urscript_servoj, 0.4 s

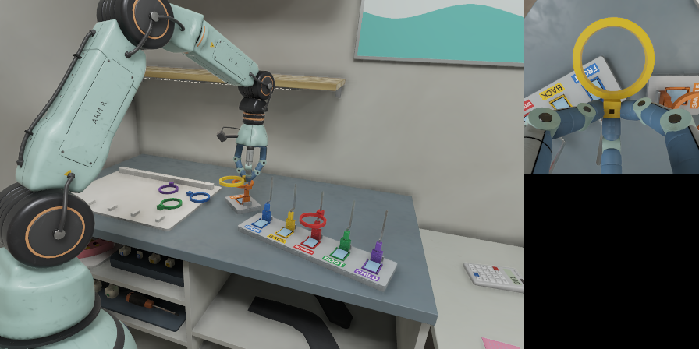R joints 21 19 90 3 67 -37, 447 -176 157, -7 2 -100, 97 25 -7, 7, tips 0 -15 146, 13 8 146, -4 2 145. Torso joints 236. Base. Camera -365 -470 487, 89 28 -35, 31 -95 4
servoj([0.3748, 0.3268, 1.5658, 0.0585, 1.1702, -0.6525])
rq_move(242)
set_thumb([0.000, -0.015, 0.146])
set_index([0.013, 0.008, 0.146])
set_middle([-0.004, 0.002, 0.145])
set_torso([0.236])
set_base([0.000, 0.000, 0.0000])

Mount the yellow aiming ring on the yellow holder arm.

servoj([0.4949, 0.4227, 1.3529, 0.0587, 1.3052, -1.0621])
rq_move(255)
set_thumb([-0.001, -0.004, 0.141])
set_index([0.001, -0.002, 0.138])
set_middle([0.005, -0.003, 0.139])
